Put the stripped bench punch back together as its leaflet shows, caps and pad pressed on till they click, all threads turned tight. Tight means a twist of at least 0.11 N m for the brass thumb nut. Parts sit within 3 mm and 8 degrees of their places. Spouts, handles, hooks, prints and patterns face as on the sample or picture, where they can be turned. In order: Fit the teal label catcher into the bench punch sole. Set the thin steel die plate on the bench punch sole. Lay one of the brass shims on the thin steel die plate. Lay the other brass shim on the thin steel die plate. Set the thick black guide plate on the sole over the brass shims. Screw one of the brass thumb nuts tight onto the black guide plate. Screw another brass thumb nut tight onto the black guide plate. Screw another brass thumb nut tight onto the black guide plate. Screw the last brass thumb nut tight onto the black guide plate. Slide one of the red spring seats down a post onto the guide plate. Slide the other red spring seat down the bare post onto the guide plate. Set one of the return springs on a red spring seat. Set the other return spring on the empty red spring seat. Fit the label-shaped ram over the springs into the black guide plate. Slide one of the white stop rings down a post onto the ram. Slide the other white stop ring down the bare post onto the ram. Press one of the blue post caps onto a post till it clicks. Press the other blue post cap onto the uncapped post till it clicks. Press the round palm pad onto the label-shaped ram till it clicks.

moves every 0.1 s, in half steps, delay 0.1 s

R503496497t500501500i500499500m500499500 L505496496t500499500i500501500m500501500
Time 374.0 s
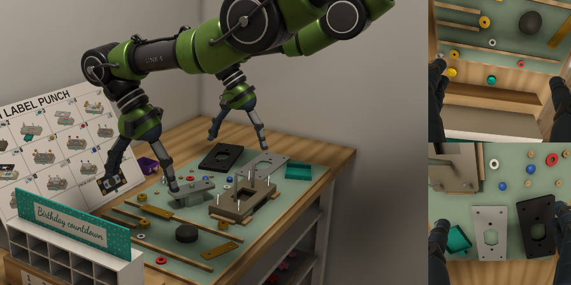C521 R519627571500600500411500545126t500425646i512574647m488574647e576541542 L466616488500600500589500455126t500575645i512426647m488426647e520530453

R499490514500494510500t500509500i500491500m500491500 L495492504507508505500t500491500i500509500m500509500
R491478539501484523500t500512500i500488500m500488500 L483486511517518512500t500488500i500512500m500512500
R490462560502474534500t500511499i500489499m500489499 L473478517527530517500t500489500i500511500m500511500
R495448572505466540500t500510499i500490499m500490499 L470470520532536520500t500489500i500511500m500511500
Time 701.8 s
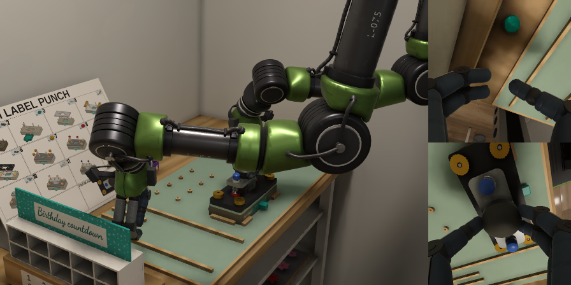C521 R522632536502600498568497427040t500472643i512530646m488530646e618575536 L466631461500600500520500598020t500519629i512482631m488482631e549574442

Rt500499500i500499500m500499500
Rt500499500i500501500m500501500
Rt500498500i500503500m500503500
Rt500498500i500504500m500504500
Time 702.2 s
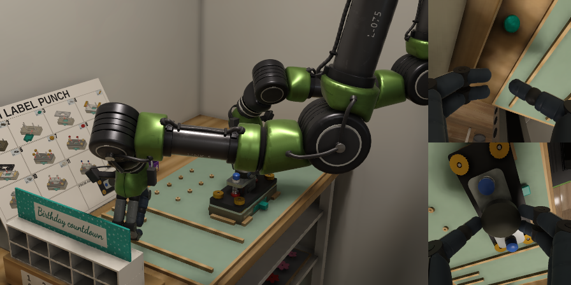C521 R522632535503600498568497427044t500470644i512531647m488531647e618575536 L466631461500600500520500598020t500519629i512482631m488482631e549574442

R503502501t500496500i500505500m500505500
Rt500495501i500503500
Rm500502500
Rt500497501
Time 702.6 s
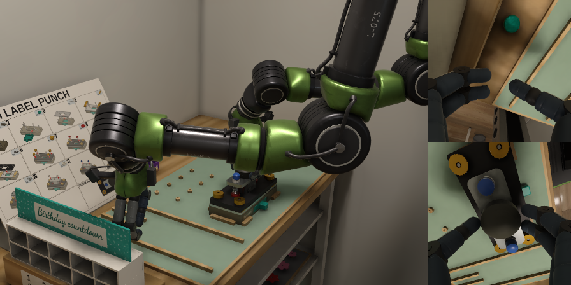C521 R522632535503600498568497427053t500466644i512536646m488535647e618575536 L466631461500600500520500598020t500519629i512482631m488482631e549574442

Rt500499501
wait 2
R503484501
R505468501t500498500i500502500m500502500
R517448513
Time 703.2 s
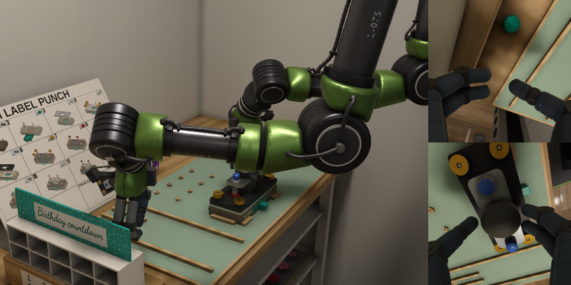C521 R522631535503600498568497427055t500463645i512536646m488536646e618575536 L466631461500600500520500598020t500519629i512482631m488482631e549574442

R532438530t500498500m500502500
R557442559501500502500
R581454584
R598464600501500502500
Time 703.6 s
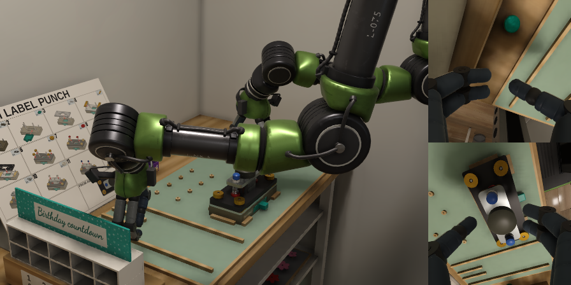C521 R526623540502600498568497427059t500461645i512537646m488538646e622575537 L466631460500600500520500598020t500519629i512482631m488482631e549574442

R604468605
R604470605504500502500
R600472603504500502500
R591474592
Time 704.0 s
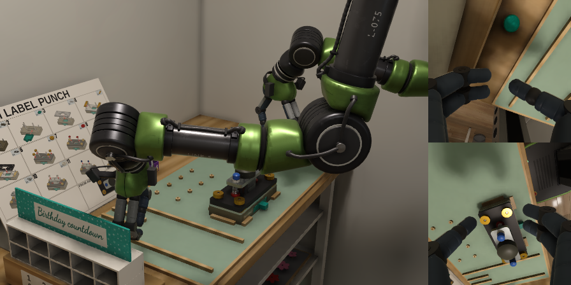C521 R545616560501600499568498427059t500461645i512537646m488538646e639574534 L466631461500600500520500598020t500519629i512482631m488482631e549574442

R576480578
R550496551503500501500
R528512527
R513516511
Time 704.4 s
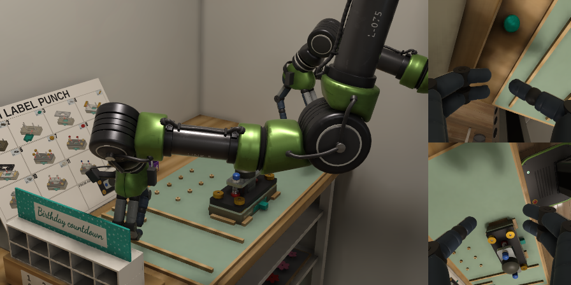C521 R556614572500600499568500427059t500461645i512537646m488538646e646571526 L466631461500600500520500598020t500519629i512482631m488482631e549574442

hold
hold
hold
hold
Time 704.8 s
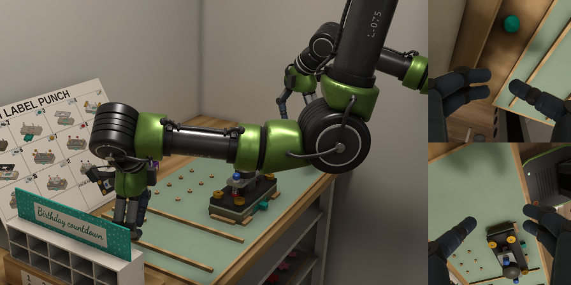C521 R557616573500600500568500427059t500461645i512537646m488538646e647571525 L466631461500600500520500598020t500519629i512482631m488482631e549574442

hold
hold
hold
hold
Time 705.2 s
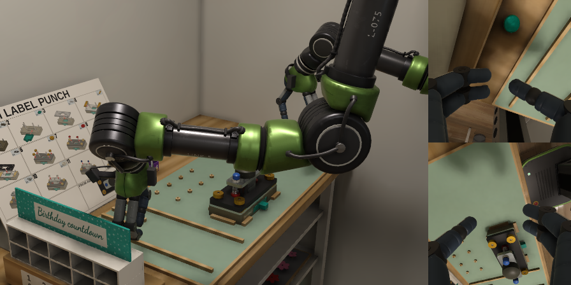C521 R557616573500600500568500427059t500461645i512537646m488538646e647571525 L466631461500600500520500598020t500519629i512482631m488482631e549574442

hold
hold
hold
hold
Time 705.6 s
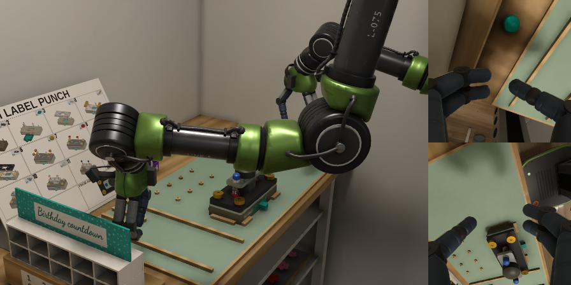C521 R557616573500600500568500427059t500461645i512537646m488538646e647571525 L466631461500600500520500598020t500519629i512482631m488482631e549574442

done
